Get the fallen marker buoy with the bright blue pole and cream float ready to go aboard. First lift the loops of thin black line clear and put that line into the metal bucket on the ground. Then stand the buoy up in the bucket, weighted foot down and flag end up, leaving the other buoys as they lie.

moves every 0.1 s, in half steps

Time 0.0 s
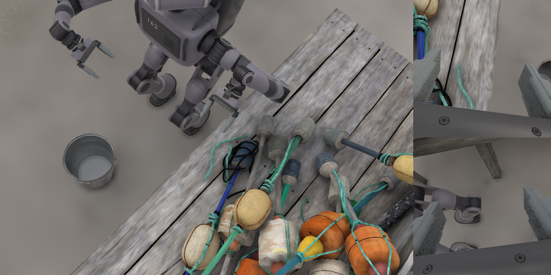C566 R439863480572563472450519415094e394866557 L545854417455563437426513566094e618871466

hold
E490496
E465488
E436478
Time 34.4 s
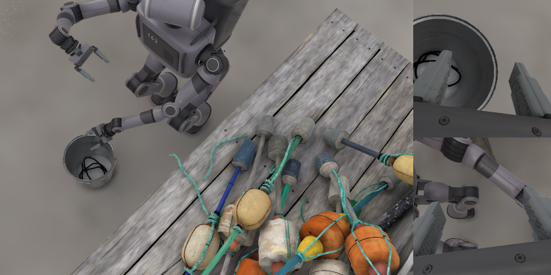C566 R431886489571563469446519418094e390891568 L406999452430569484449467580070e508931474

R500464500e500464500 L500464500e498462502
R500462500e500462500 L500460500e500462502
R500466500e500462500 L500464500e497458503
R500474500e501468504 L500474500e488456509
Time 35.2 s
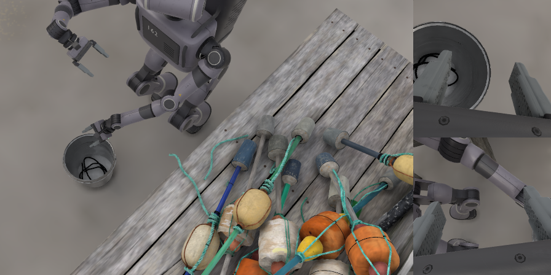C566 R431877489571563469446519418094e390880568 L406991452430569484450467580070e507919475

hold
L500496500
L507486496503504493500
L519472492505510487500
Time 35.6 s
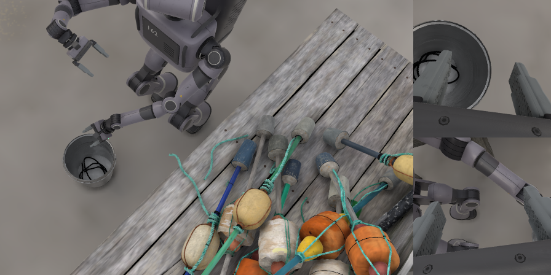C566 R431877489571563469446519418094e390880568 L407989451432572487450467580070e508919473

L534450486508516482500
L549432481509520475500
L561418470505512476500
L569412462500502482500
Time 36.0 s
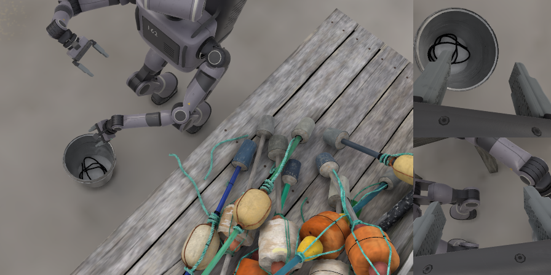C566 R431877489571563469446519418094e390880568 L417976447442581496453471584070e518917458

L574412456495492487500
L574414454491486488500
L573414453490484490500
L575414450488482492500
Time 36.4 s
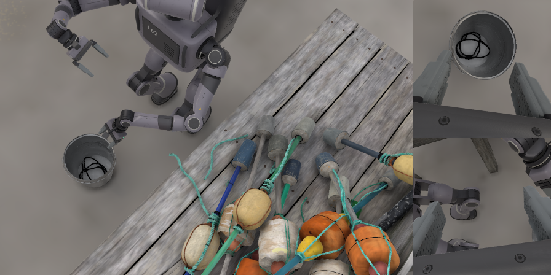C566 R431877489571563469446519418094e390880568 L435954436451586485443482580070e532911446

L577412450488480492500
L575412450488480492500
L575414450486482493500
L577412450486480491500
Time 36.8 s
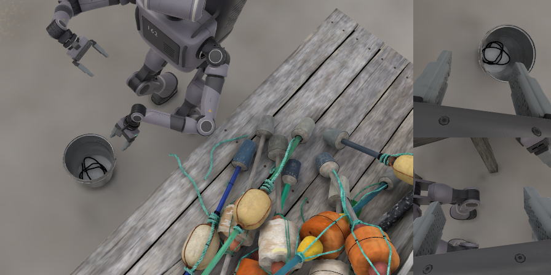C566 R431877489571563469446519418094e390880568 L450937427458586471433491574070e543904438

L577412450488480491500
L575412450488480492500
L577414452488480492500
L581414451488480492500
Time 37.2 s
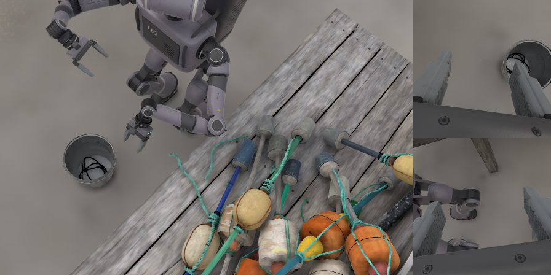C566 R431877489571563469446519418094e390880568 L469916415469584456421504562070e552894433

L584420446488482492500
L588430445491484490497
L592440444493484489500
L596448443495486489494
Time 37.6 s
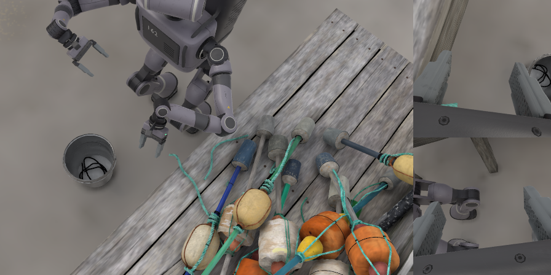C566 R431877489571563469446519418094e390880568 L489901403481583448415513551070e563886431

L601460440499488488500
L605470437501488487490
L605482439505490487500
L607490439507492486496
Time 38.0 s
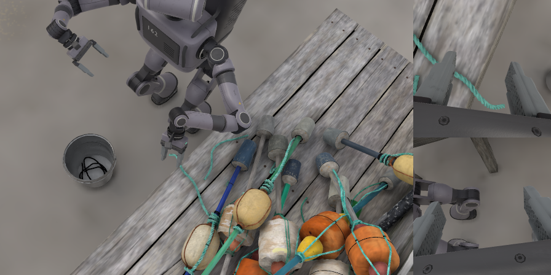C566 R431877489571563469446519418094e390880568 L512895389494586449413520545056e577880433

L607496439508494488500
L607496439506494488496
L607496439507494486500
L606496441507492486496
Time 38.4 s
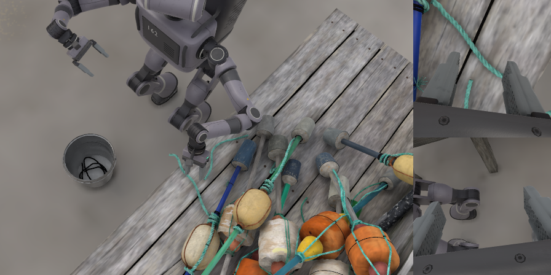C566 R431877489571563469446519418094e390880568 L536894376504589454413526542048e587876437

L606496441507492486500
L602496442506494488500
L587498451506494488500
L564498465504496491500
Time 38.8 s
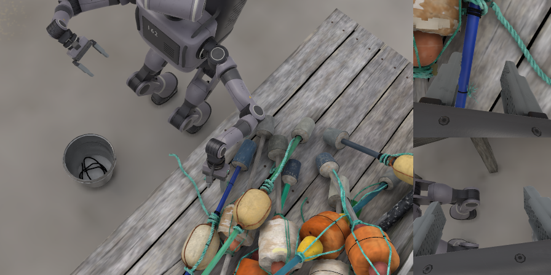C566 R431877489571563469446519418094e390880568 L557893364514590459414532540048e590874438

L532498480
L509500494500500498497
L500500500500500500497
hold
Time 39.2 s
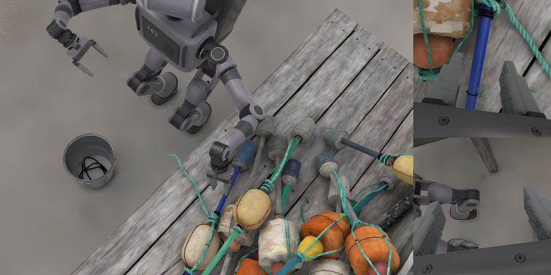C566 R431877489571563469446519418094e390880568 L560893363515590459414532540045e590874438

hold
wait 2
L509522502500500500497
L520546506
L530568507500498500500
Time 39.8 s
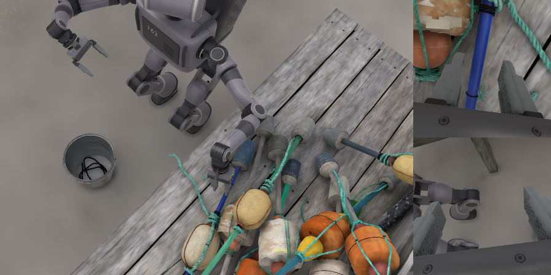C566 R431877489571563469446519418094e390880568 L562898363515590459414532540042e593875440

L534580507
L529576500
L521564491
L513550487
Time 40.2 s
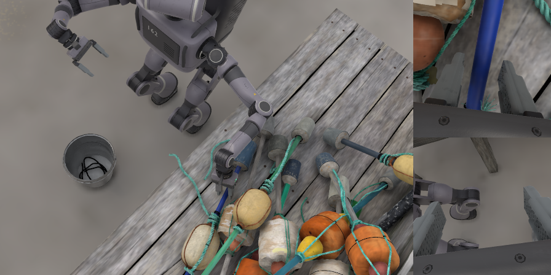C566 R431877489571563469446519418094e390880568 L568914363516590459414533539042e600875444

L509540486
L502522489
L501506496
hold
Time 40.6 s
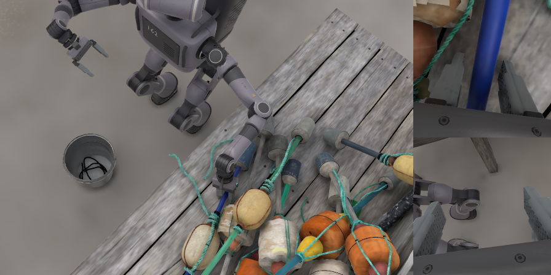C566 R431877489571563469446519418094e390880568 L569920361515590459414532539042e599876444

L500498502500498500460
L500500500500500500460
L500500500500500500460
L500500500500500500460
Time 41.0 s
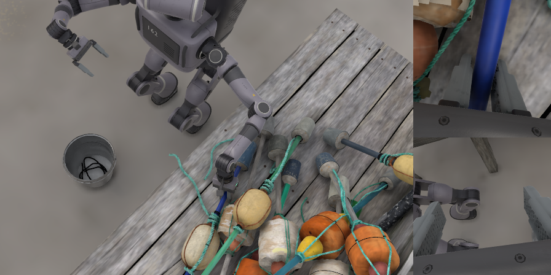C566 R431877489571563469446519418094e390880568 L569920361516590459414533539025e599876444

hold
hold
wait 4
L490494509498504500500
L477488516495510503500
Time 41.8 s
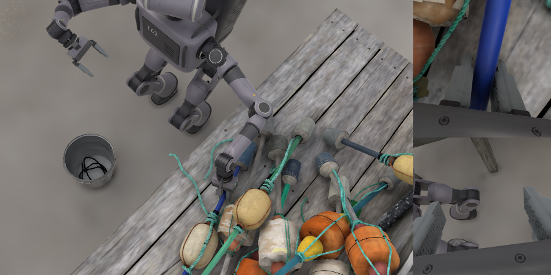C566 R431877489571563469446519418094e390880568 L568919362514590458415533541025e600876444

L465476524491516506500
L456466531489520507500
L451454536486524509500
L454446541486524511500
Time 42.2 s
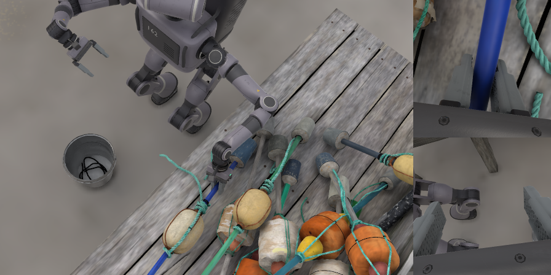C566 R431877489571563469446519418094e390880568 L558913369501586450421532553025e605872448

L460444542487524513500
L467442542485522514500
L473440545485520514500e537466545
L482436545483520516500e536468551
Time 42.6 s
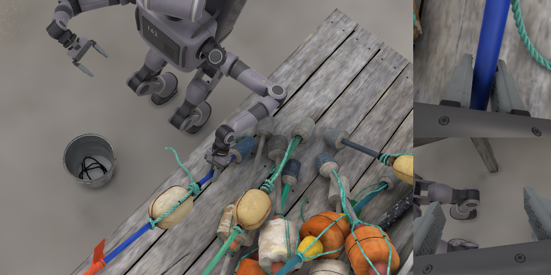C566 R431877489571563469446519418094e390880568 L551902379482579441428531562025e613864457

L492434545484518518500e539468561
L500434545484516520500e536472566
L508432543484512520500
L516430544485512522500
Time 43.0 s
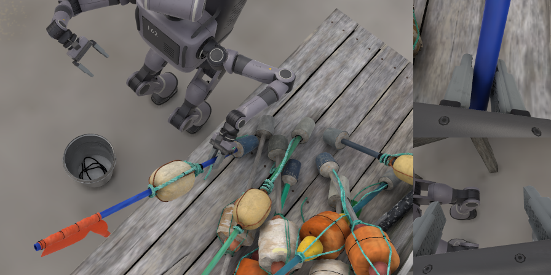C566 R431877489571563469446519418094e390880568 L551889389463566435431528567025e622858472

L524432544486510522500
L530434542486510522500
L536436543487510524500
L543438544487510524500
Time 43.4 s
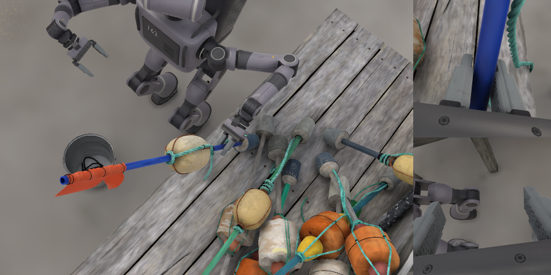C566 R431877489571563469446519418094e390880568 L557876398446549431431521569025e628859491

L549444544486512522500
L551448544486512522500e509574559
L551450544488512521500e502584547
L547450543489512523500e495578534
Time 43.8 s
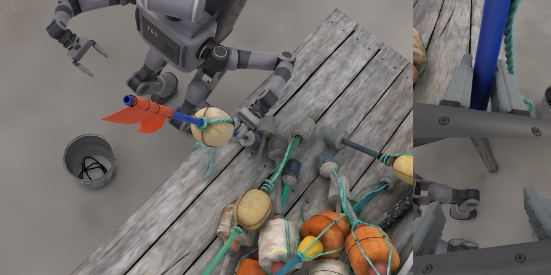C566 R431877489571563469446519418094e390881568 L566866407435532432432516572025e630874505

L532446542489514523500
L517442539489516523500
L500438537491516523500
L488436536493516524500
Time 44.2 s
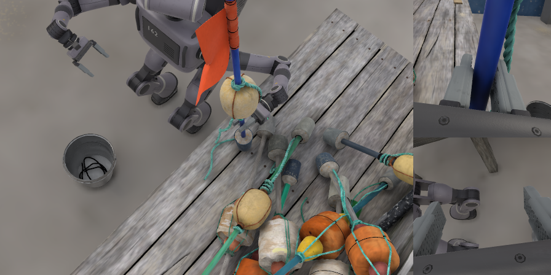C566 R431877489571563469446519418094e390880568 L570854416422511439439508579025e628887508

L477436536493516524500
L473438535493516522500
L475440534493516522500
L478444532492516520500
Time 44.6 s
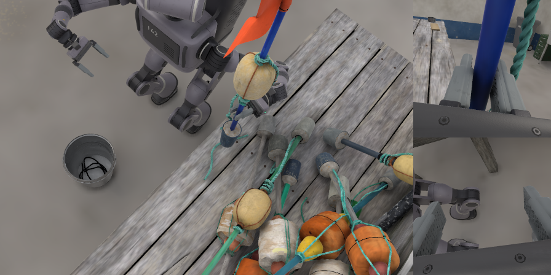C566 R431877489571563469446519418094e390880568 L564842423415493449448501586025e627892505

L481454525493512516500
L486466518494508512500
L492480512497504507500
hold
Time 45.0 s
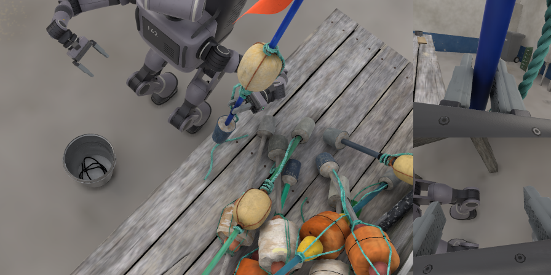C566 R431877489571563469446519418094e390880568 L562837427413485453453500588025e626894502

hold
hold
hold
hold
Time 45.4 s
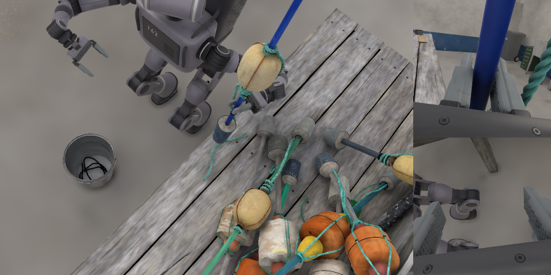C566 R431877489571563469446519418094e390880568 L562837426413485453453500588025e626894503

L498492502
hold
L498492502
hold
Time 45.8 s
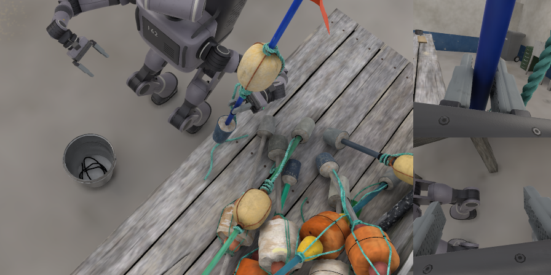C566 R431877489571563469446519418094e390880568 L562837427413485453453500588025e626894503

hold
hold
hold
hold
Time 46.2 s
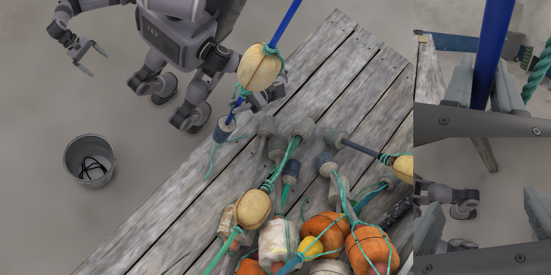C566 R431877489571563469446519418094e390880568 L562837427413485453453500588025e626894503

hold
hold
hold
L498492502498500502500
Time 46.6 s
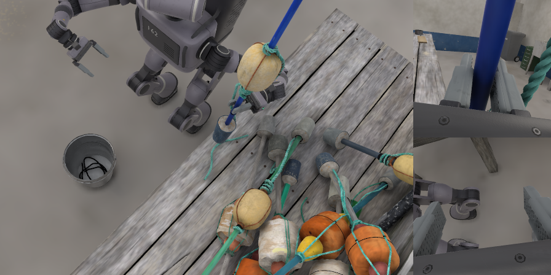C566 R431877489571563469446519418094e390880568 L562837427413485453453500588025e626894503

hold
hold
hold
hold
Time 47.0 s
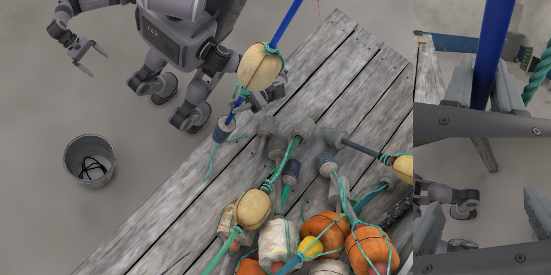C566 R431877489571563469446519418094e390880568 L562837427413485453453500588025e626894503

hold
hold
hold
hold
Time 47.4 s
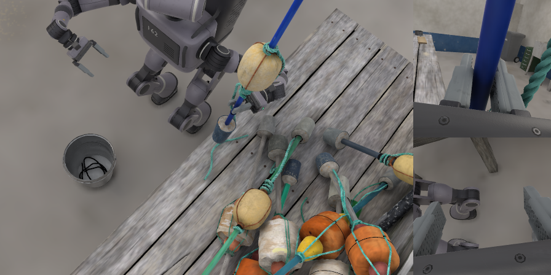C566 R431877489571563469446519418094e390880568 L562837427413485453453500588025e626894503

hold
hold
hold
hold
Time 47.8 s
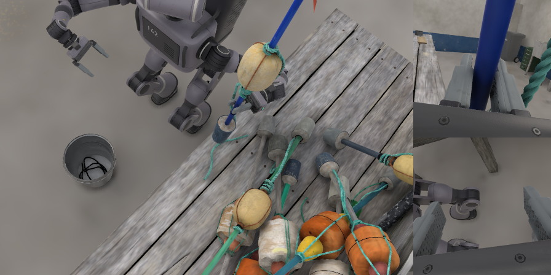C566 R431877489571563469446519418094e390880568 L562837427413485453453500588025e626894503

hold
hold
hold
hold
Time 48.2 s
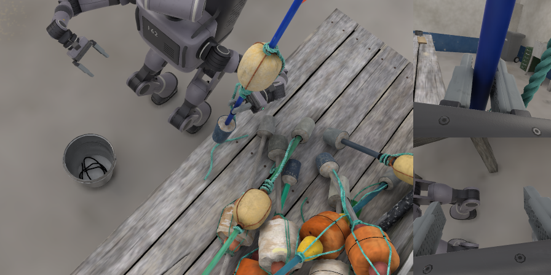C566 R431877489571563469446519418094e390880568 L562837427413485453453500588025e626894503

hold
hold
hold
hold
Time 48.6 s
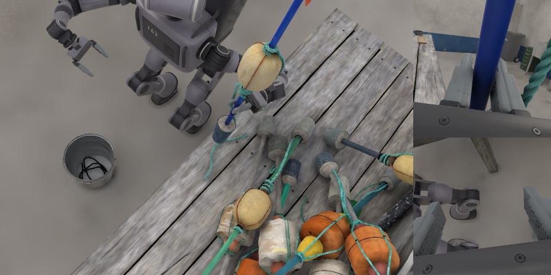C566 R431877489571563469446519418094e390880568 L562837427413485453453500588025e626894503

hold
hold
hold
hold
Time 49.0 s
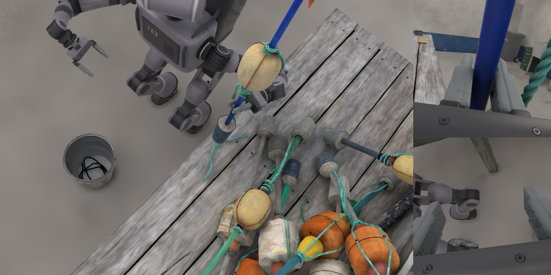C566 R431877489571563469446519418094e390880568 L562837427413485453453500588025e626894503

L480496502500506500500
L460498505500510498500
L440500507500516498500
L428502508499520496500
